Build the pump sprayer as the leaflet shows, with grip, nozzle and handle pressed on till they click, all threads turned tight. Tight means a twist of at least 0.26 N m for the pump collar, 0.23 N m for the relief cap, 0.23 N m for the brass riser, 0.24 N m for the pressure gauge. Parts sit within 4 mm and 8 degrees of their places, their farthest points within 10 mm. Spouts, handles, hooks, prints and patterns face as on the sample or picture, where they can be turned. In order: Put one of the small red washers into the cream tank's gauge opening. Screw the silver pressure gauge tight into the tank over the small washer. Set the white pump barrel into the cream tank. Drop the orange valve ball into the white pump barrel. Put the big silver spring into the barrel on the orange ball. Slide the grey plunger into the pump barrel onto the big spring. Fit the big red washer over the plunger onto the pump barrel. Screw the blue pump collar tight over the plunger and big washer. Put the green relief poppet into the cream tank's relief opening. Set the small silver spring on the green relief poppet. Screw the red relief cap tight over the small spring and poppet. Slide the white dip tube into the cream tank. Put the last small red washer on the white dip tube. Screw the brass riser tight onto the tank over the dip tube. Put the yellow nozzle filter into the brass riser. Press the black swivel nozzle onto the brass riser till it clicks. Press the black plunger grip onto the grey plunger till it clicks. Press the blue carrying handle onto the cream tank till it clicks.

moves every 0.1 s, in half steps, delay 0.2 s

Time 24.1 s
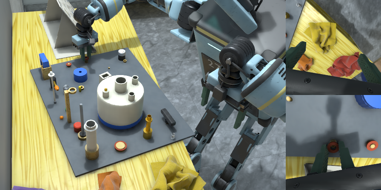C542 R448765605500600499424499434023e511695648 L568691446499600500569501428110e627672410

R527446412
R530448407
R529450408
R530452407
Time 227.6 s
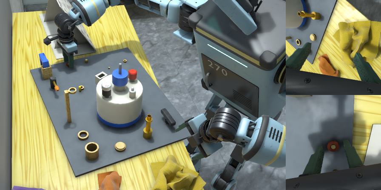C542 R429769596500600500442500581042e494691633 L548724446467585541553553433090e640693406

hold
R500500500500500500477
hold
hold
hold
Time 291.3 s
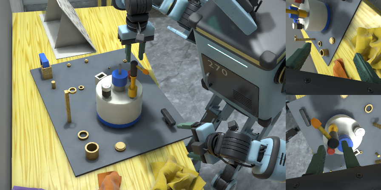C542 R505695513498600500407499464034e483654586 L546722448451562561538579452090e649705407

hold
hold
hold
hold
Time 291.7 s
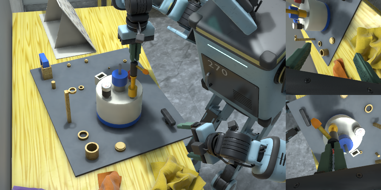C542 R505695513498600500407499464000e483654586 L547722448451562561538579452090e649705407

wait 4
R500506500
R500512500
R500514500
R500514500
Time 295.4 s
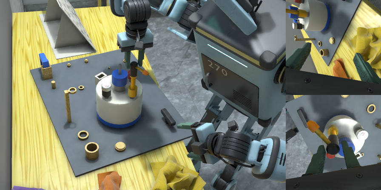C542 R505703512499600500407499464035e482657586 L546722447451562561538579452090e649705407

R500500500500500500465
hold
hold
hold
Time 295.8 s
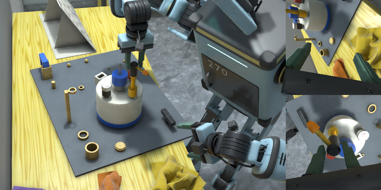C542 R505703512499600500407499464031e482657586 L546722447451562561538579452090e649705407

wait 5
R500498500
hold
hold
hold
R500498500500500500510
R500498500500500500509
hold
hold
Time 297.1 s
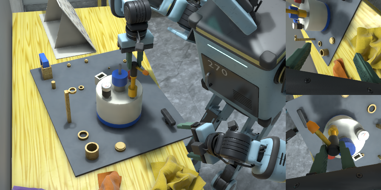C542 R505703512499600500407499464032e482657586 L546722447451562561538579452090e649705407

R500498500
R500482500e506486501
R500464500
R500456500
R498460500
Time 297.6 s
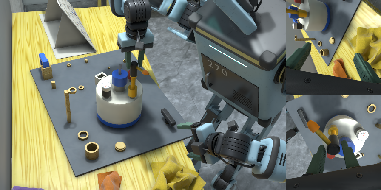C542 R505701512499600500407499464034e482656586 L546722447451562561538579452090e649705407

R500476500
hold
R500500500
hold
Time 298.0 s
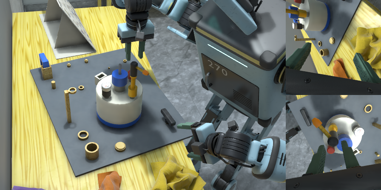C542 R505693512499600500407499464034e484653585 L546722447451562561538579452090e649705407

hold
Re509482507
Re519464512
Re523460512
Re523462510
Re525462509
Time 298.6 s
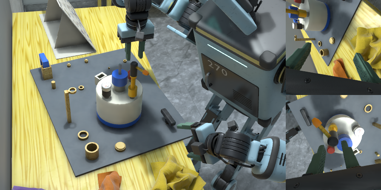C542 R505693512499600500407499464034e486649587 L546722447451562561538579452090e649705407

Re527460509
Re527462507
Re524470504
hold
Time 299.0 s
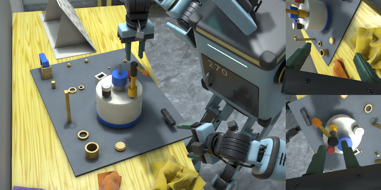C542 R505693512499600501407499464034e491641588 L546722447451562561538579452090e649705407

hold
hold
hold
hold
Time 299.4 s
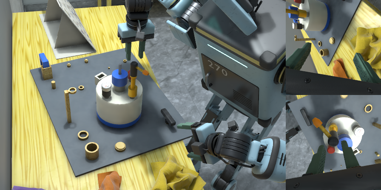C542 R505693512499600501407499464034e494637589 L546722447451562561538579452090e649705407

R516492500e496502498
R538488500500498500500e493508493
R564498498500496500500e488514483
R585512499500494498508e483520470
R591526499500492498500e478526460
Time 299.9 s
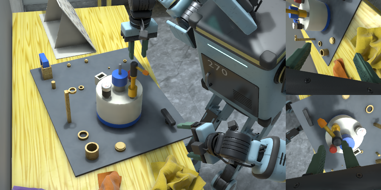C542 R509692512499600500407499463034e493638588 L546722447451562561538579452090e649705407

R591542499500492500500e475532447
R574562499e474542443
R556580500498496498500e479542448
R540592500e486532456
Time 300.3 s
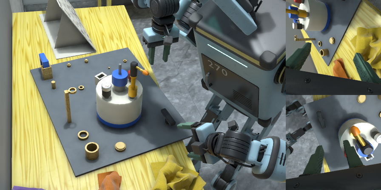C542 R528698512499600500409499458042e489643579 L547722448451562561538579452090e649705407

R532598499500498498500e490526457
R524600500500498500500e491532455
R518600500500498500500e488538457
R512598499e490540459
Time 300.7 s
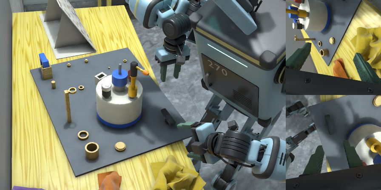C542 R538717512499600500410499457042e486650568 L546722448451562561538579452090e649705407

R508602501
R504598500
R504592500
R502574502e497540472
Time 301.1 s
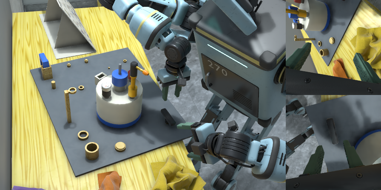C542 R541740512500600500410500456042e484660558 L546722447451562561538579452090e649705407

R500548502e500524484 Le502502500
R500522500
R500506500
hold
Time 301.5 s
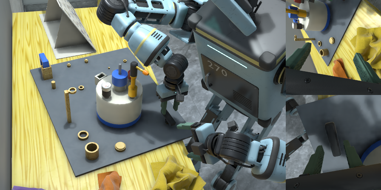C542 R541756512500600500410500456042e483669552 L546722447451562561539579452090e649705407

hold
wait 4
R500498498
hold
R500500500
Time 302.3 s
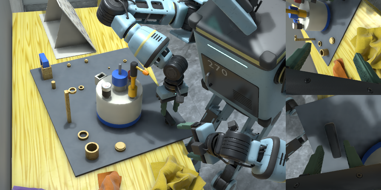C542 R541757512500600499410499456042e483670552 L546722447451562561538579452090e649705407

hold
R498508502
R498518504500498500500
R498530504
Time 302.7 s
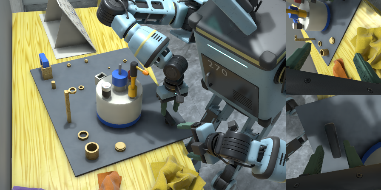C542 R541757512500600499410499456042e483670552 L546722447451562561538579452090e649705407

R500538502
R500536500
R500528500
R500516500
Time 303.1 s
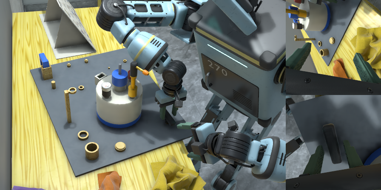C542 R541764513500600500411500455042e482674551 L546722448451562561538579452090e649705407

hold
R500502500
R500500500500500500460
R500500500500500500460
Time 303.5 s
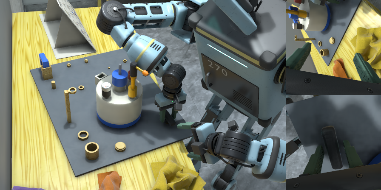C542 R541766512500600499411499455042e482678550 L547722448451562561538579452090e649705407

R500500500500500500461
hold
hold
hold
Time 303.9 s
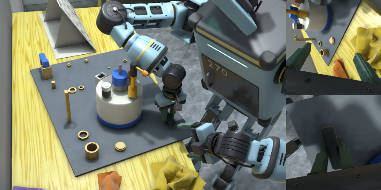C542 R541767512500600499411499455022e482678550 L546722447451562561538579452090e649705407

R500500500e509476489
Re521448476
Re527436471
Re533434469
R500498500e539436468
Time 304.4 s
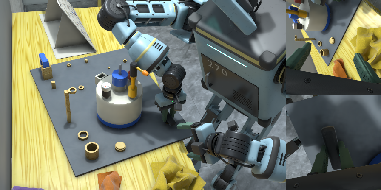C542 R541767512500600499411499455022e484672547 L546722448451562561538579452090e649705407

Re546434466
Re552438465
R498498498e545448472
Re530472483
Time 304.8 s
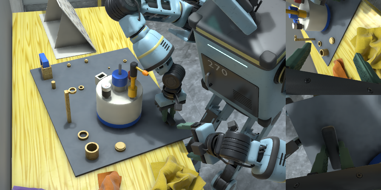C542 R541767513500600500411500455022e492658540 L546722447451562561539579452090e649705407

hold
hold
hold
hold
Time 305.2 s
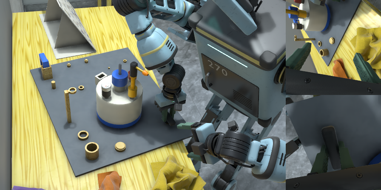C542 R541767512500600500411500455022e499651536 L546722448451562561538579452090e649705407

R500482500e490498517
R500464500e478496536
R500450500e471498549
R500438500e466502559
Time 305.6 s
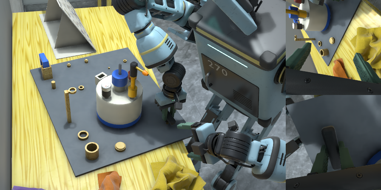C542 R541764512500600500411500455022e498651537 L547722447451562561538579452090e649705407

R500420500e463506569
R498406502e472490574
R494400503e491472569
R490398501500498500500e495476566
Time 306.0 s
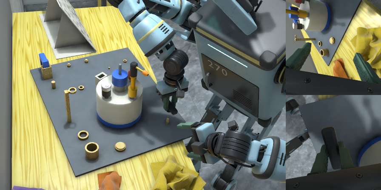C542 R541748512500600499411499455022e491650550 L546722447451562561538579452090e649705407

R486398503500496500500e494488564
R481400504502496500500e488500559
R475402506502494500500e487510551
R467404507502492500500e485518545
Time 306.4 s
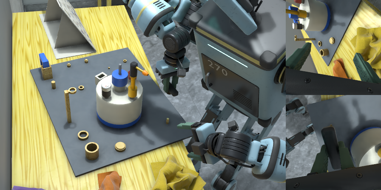C542 R538726513499600499412499453022e489646566 L547722447451562561538579452090e649705407

R459408508500492500500e489512547
R449416511500490500500e497504548
R436424514502488500500e499502550
R426434517502484502500
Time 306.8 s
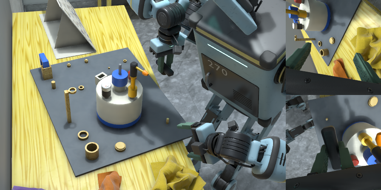C542 R530705515499600499415499448022e486648577 L546722447451562561538579452090e649705407

R416450520500482502500
R407466521502482502500
R401484522502480502500
R405504521500480502500e492532537
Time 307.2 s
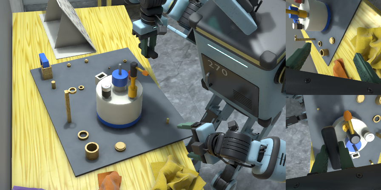C542 R513691519499600500422499438022e485651589 L547722447451562561538579452090e649705407

R422536518500484502500e493534533
R442562514502488502500e489540525
R469564507e490534515
R490550501500498500500e495520510
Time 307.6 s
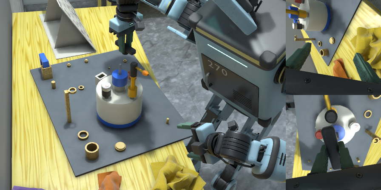C542 R495695524498600500430499428022e483658597 L546722448451562561538579452090e649705407

R500526498
hold
R500500500
hold
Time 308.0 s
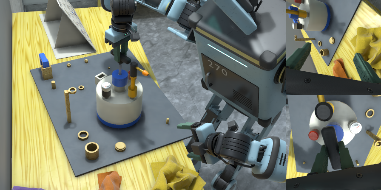C542 R492704524498600501432499427022e482663599 L546722447451562561538579452090e649705407

hold
R500504498498500498500
R498506496494500497500
R498508498
R500508500498500498500
R500508500
